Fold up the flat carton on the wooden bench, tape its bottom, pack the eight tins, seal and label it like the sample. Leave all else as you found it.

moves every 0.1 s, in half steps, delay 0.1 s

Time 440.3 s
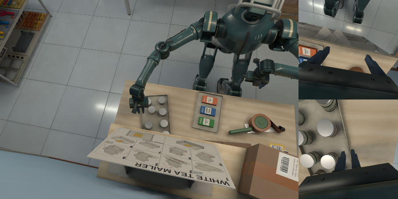C568 R466798345501597474400500498017e502745426 L630777378500600500598500480110e703733369

R500528500
R500526500
R500516500
R500510500500500500483
hold
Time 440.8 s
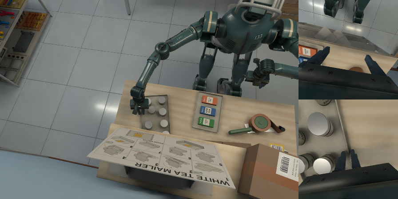C568 R466803346501596473400500498017e501748427 L630777378500600500598500480110e703733369

R500510500502500501500
hold
hold
hold
hold
hold
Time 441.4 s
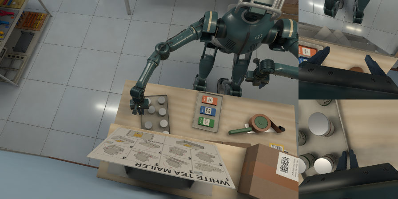C568 R466803345501596473400501498010e501748426 L630777378500600500598500480110e703733369

hold
hold
hold
hold
hold
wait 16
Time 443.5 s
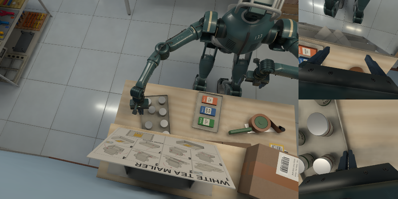C568 R466803346501596473400500498004e501748426 L630777378500600500598500480110e703733369

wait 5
R514508516502502501500
R528508535502504501500e468494564
R535508547502504501500e464490575
R536508548502504501500
R539508546502504499500
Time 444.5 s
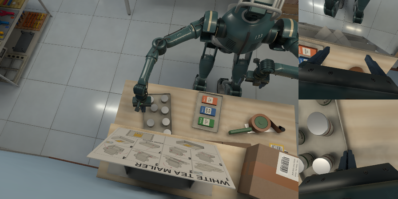C568 R470803351500596473400500500003e496747436 L630776378500600500598500480110e703733369

R539508546502504499500
R539508544502506499500
R543508541502506501500
R546508538502506499500
R547508534502506499500
